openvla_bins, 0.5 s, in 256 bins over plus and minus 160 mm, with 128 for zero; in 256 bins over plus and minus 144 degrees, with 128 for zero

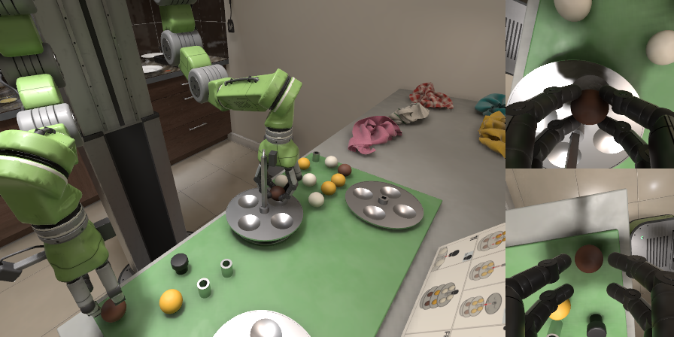R -257 210 455, 4 84 54, -64 -40 66, 37, tips 18 -26 146, 18 26 147, -18 26 146, -18 -26 146. L 64 57 680, 3 84 55, 92 18 -34, 17, tips 18 17 146, 18 -17 146, -18 -17 146, -18 17 146. Base. Camera 503, -3 -84 -55

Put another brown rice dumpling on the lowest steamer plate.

128 128 128 128 128 128 73 128 128 128 128 128 128 128 128 128 128 128 128 129 128 129 128 128 128 28 128 128 128 128 128 128 128 128 128 128 128 128 128 128 128
